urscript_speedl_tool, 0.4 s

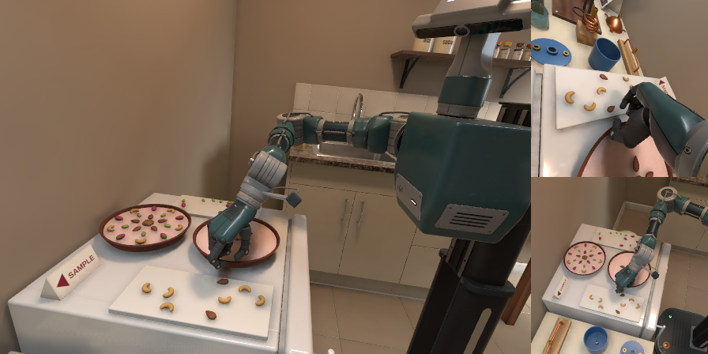R -44 383 497, 0 100 1, -72 1 -70, 12, tips 18 28 107, 17 66 108, 6 44 73, -10 41 65, -22 40 57. Base. Camera 432, 3 33 94, 100 -9 0

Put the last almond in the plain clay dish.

speedl(in_tool([0.120, 0.182, 0.038, 0.00, 0.01, 0.08]), a=5)
rq_move(223)
set_thumb([0.000, 0.000, 0.000])
set_index([0.000, 0.000, 0.000])
set_middle([0.000, 0.000, 0.000])
set_ring([0.000, -0.003, 0.002])
set_little([0.002, -0.003, 0.005])
set_base([0.000, 0.000, 0.000])
